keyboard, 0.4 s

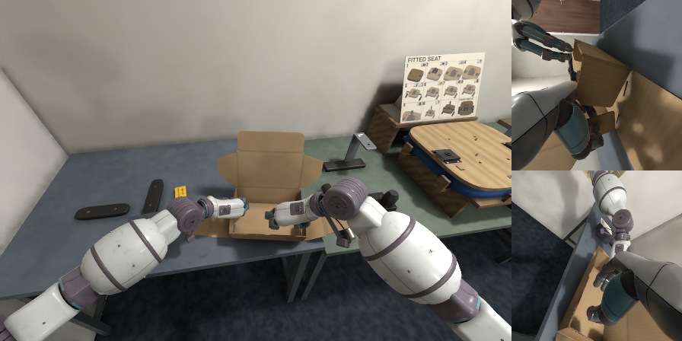R 102 628 395, 3 94 33, -100 0 9, 45, tips 21 25 153, 30 91 155, 6 91 155. L -76 682 539, 9 55 83, -100 1 9, 0, tips 24 -45 132, 28 -64 134, 9 -56 79. Base. Head 5 44. Camera 740, 0 70 72, 100 0 0

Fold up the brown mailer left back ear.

R> d12 f29 s47 k1 q1 l1 L> a1 f2 s1
